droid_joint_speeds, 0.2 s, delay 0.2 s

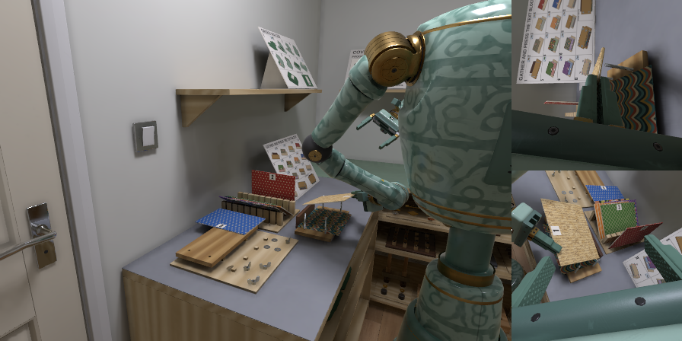R joints 74 -5 -84 38 -70 84 -152, 469 151 330, -39 77 -50, 56 63 54, 110. L joints 32 33 -103 99 5 -125 -100, 364 215 122, 89 35 -30, -25 -18 -95, 3. Torso joints 516. Base. Camera -780 484 507, 96 9 -25, 10 -100 0

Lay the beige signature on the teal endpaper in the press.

[0.00, 0.00, 0.00, 0.01, 0.00, 0.00, 0.00, 0.00, -0.01, -0.07, -0.02, -0.18, -0.08, 0.09, 0.10, 1.00, 0.000, 0.000, 0.000, 0.00]
